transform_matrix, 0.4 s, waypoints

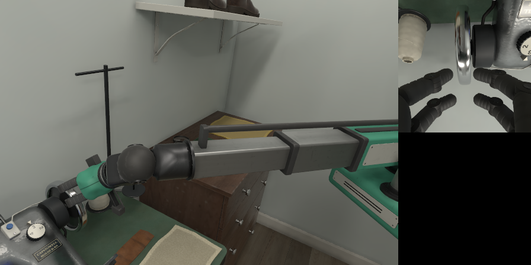R 132 997 160, 57 55 -61, -70 72 0, 24, tips 18 -21 144, 18 18 143, -18 19 143, -18 -19 143. Camera -445 887 583, 87 -28 -41, -26 -96 11
matrix: -0.438 -0.695 0.570 0.132 -0.425 0.719 0.550 0.997 -0.793 -0.001 -0.610 0.160; gripper: 0.024; thumb: 0.018 -0.021 0.144; index: 0.018 0.018 0.143; middle: -0.018 0.019 0.143; ring: -0.018 -0.019 0.143

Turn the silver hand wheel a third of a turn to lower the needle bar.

matrix: -0.465 -0.695 0.548 0.172 -0.449 0.719 0.530 1.036 -0.763 0.000 -0.646 0.151; gripper: 0.039; thumb: 0.018 -0.027 0.147; index: 0.018 0.028 0.146; middle: -0.018 0.027 0.147; ring: -0.018 -0.027 0.147
